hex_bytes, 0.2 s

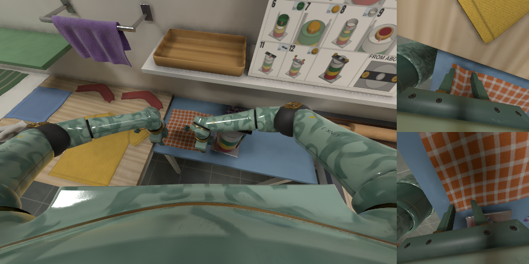R 30 648 265, 8 100 -2, 26 0 97, 37. L -192 649 308, 1 100 0, 10 0 100, 37. Base. Camera 662, 0 88 48, 100 0 0

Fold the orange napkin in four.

8097FF7FF800800800B0A80B8028008137FE7FFB12800800800
